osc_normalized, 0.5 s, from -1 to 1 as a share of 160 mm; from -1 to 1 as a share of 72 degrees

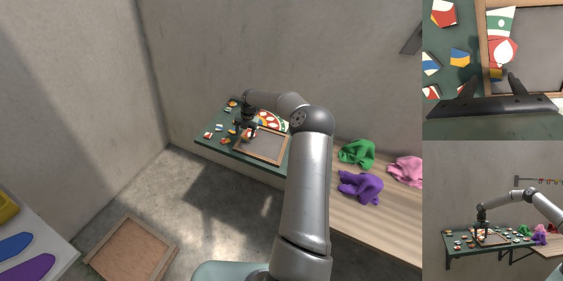R 693 14 51, 0 0 -100, -40 -92 0, 68. Camera 14 153 665, 72 4 -70, 5 -100 0

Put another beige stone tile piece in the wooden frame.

[-0.104, 0.554, -0.047, 0.001, -0.001, 0.421, -0.24]
